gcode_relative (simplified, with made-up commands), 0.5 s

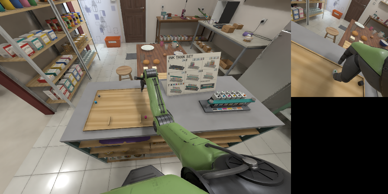R 692 -107 59, 2 17 -98, 99 -13 0, 19, tips 15 23 124, 15 71 126, 6 43 74, -10 40 65. Base. Camera 127 -16 584, 65 -14 -75, -21 -98 0

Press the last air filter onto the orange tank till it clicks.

G91 G1 X0.4 Y0.5 Z-29.0 A0.0 B0.0 C0.0 S0.9
M100 (thumb) -0.5 12.0 -0.2
M100 (index) 1.3 -13.1 0.6
M100 (middle) 0.1 0.9 -0.2
